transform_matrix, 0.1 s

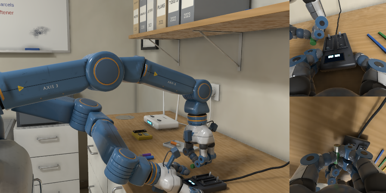R 663 -85 64, 4 -4 -100, 26 -96 5, 2, tips 0 -14 108, 15 10 113, -15 10 113. L 596 -145 25, 92 6 -39, 0 -99 -14, 70, tips 0 47 115, 15 -41 117, -15 -50 116. Camera 219 -815 387, 34 93 -15, 94 -34 1
right matrix: 0.964 0.264 0.042 0.663 0.265 -0.963 -0.044 -0.085 0.029 0.053 -0.998 0.064; gripper: 0.002; thumb: 0.000 -0.014 0.108; index: 0.015 0.010 0.113; middle: -0.015 0.010 0.113
left matrix: 0.394 0.004 0.919 0.596 -0.127 -0.990 0.059 -0.145 0.910 -0.140 -0.390 0.025; gripper: 0.070; thumb: 0.000 0.047 0.115; index: 0.015 -0.041 0.117; middle: -0.015 -0.050 0.116

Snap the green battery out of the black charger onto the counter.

right matrix: 0.916 0.394 0.075 0.662 0.397 -0.917 -0.036 -0.069 0.054 0.063 -0.997 0.064; gripper: 0.000; thumb: 0.000 -0.002 0.099; index: 0.015 -0.003 0.102; middle: -0.014 -0.002 0.103
left gripper: 0.054; thumb: 0.000 0.040 0.114; index: 0.015 -0.042 0.117; middle: -0.013 -0.039 0.115
